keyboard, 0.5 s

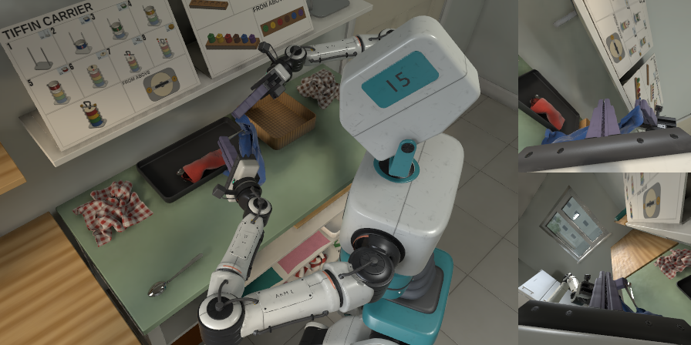R -53 788 933, -61 15 -78, -42 77 48, 2. L -93 863 899, -36 -1 93, 32 -94 11, 2. Base. Camera 1942, 0 74 67, 100 0 0

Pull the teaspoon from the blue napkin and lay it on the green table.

R> a3 r1 s3 x2 L> x2
